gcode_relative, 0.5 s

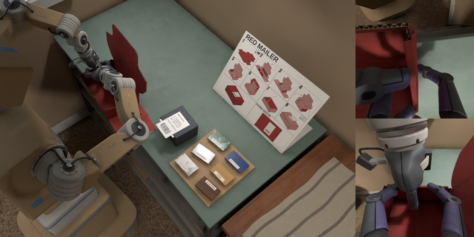R 457 191 854, 19 86 -48, 98 -22 0, 54, tips 0 -36 146, 0 35 146. L 465 201 788, 14 -9 -99, 24 97 -5, 4, tips 0 11 143, 0 -10 143. Base. Camera -7 -754 1985, 39 37 -84, 69 -73 0

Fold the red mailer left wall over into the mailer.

T1 G91 G1 X1.0 Y2.2 Z-8.4 A0.0 B0.0 C0.0 S55.1
T2 G91 G1 X0.0 Y0.0 Z0.0 A0.0 B0.0 C0.0 S0.0
